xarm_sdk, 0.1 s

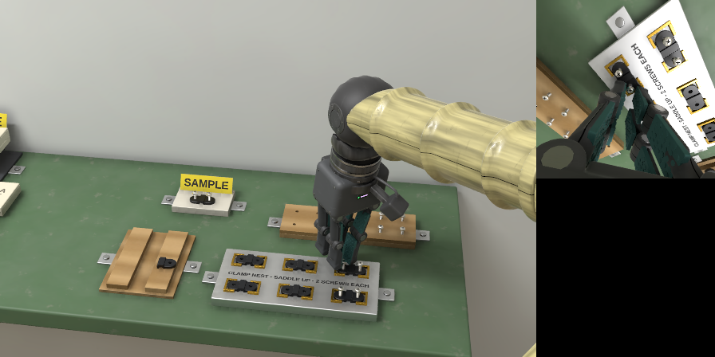R 859 -78 846, 10 14 -99, -81 59 0, 12. Camera -6 -358 1533, 77 34 -54, 41 -91 0
arm.set_servo_cartesian([858.7, -78.4, 845.5, 179.9, 9.7, -125.9])
arm.set_gripper_position(93)

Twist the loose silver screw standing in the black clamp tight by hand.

arm.set_servo_cartesian([852.5, -75.4, 845.7, 179.8, 9.7, -102.0])
